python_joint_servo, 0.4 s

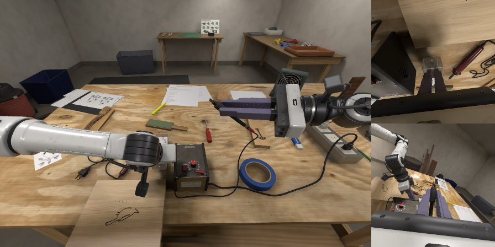R joints 45 62 -38 113 -55 41 -65, 496 -107 248, 35 92 -19, 91 -28 29, 18. L joints 89 30 -104 118 -132 81 -82, 502 95 27, 56 3 -82, -5 100 0, 8. Torso joints 389. Base. Head 0 39. Camera 156 0 469, 78 0 -63, 0 -100 0
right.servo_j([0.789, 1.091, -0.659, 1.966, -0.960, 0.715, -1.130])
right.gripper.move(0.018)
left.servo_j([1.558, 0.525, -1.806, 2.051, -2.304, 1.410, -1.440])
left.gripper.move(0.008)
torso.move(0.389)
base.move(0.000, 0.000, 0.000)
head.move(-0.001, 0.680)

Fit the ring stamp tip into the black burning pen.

right.servo_j([0.789, 1.092, -0.658, 1.967, -0.959, 0.714, -1.131])
right.gripper.move(0.000)
left.servo_j([1.583, 0.529, -1.784, 2.051, -2.258, 1.421, -1.462])
left.gripper.move(0.009)
head.move(0.000, 0.679)
